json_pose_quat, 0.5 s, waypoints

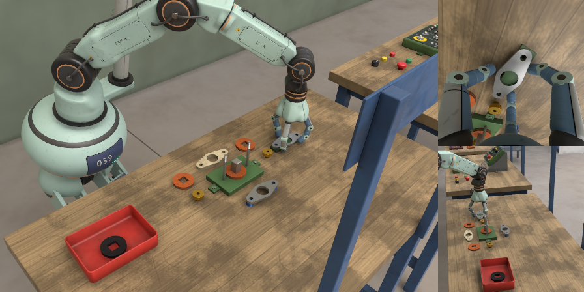R 511 312 17, 0 1 -100, 97 -23 0, 62, tips 0 -39 147, 34 20 146, -34 20 147. Base. Camera 971 -649 791, -47 63 -61, 78 62 5
{"arm": {"position": [0.511, 0.312, 0.017], "rotation": [0.003, -0.784, -0.621, -0.003], "gripper": 0.062, "thumb": [0.000, -0.039, 0.147], "index": [0.034, 0.020, 0.146], "middle": [-0.034, 0.020, 0.147]}, "base": [0.000, 0.000, 0.000]}

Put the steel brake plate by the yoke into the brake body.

{"arm": {"position": [0.511, 0.312, 0.018], "gripper": 0.038, "thumb": [0.000, -0.026, 0.144], "index": [0.020, 0.012, 0.143], "middle": [-0.019, 0.011, 0.143]}}
